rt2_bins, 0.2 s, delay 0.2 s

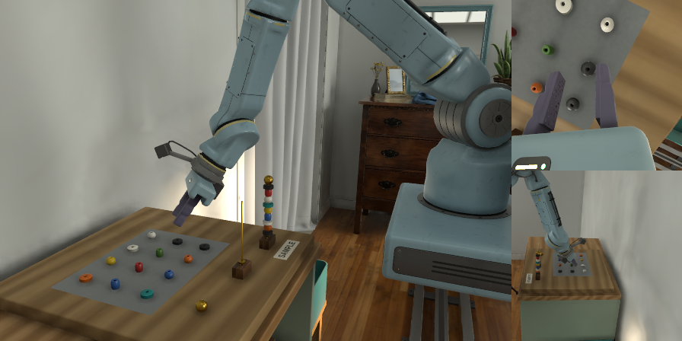R 573 204 843, 47 33 -82, 57 -82 0, 36. Base. Camera 135 881 1144, 36 -89 -26, -92 -38 1

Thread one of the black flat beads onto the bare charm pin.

0 129 131 114 128 128 128 128 128 128 128
